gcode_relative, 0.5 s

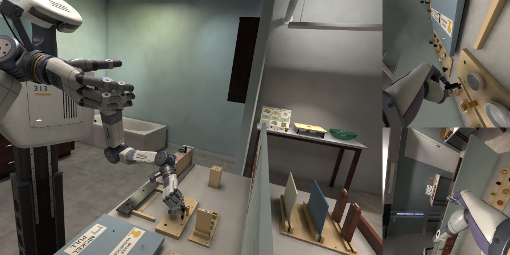R 499 -18 566, 44 89 12, 83 -35 -43, 96, tips 15 -12 123, 21 106 124, 4 106 125, -13 107 122, -28 104 102. L 488 281 77, 73 23 -64, -29 96 0, 1, tips 15 -34 124, 17 -56 126, 6 -44 65, -10 -41 57, -22 -41 52. Base. Camera 878 -285 579, -55 80 -24, 80 59 11

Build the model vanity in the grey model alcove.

T2 G91 G1 X-61.1 Y61.8 Z55.3 A0.7 B-0.3 C0.1 S0.5
T2 M100 (middle) 0.1 -1.4 -2.0
T2 M100 (little) -0.4 -1.1 -1.0
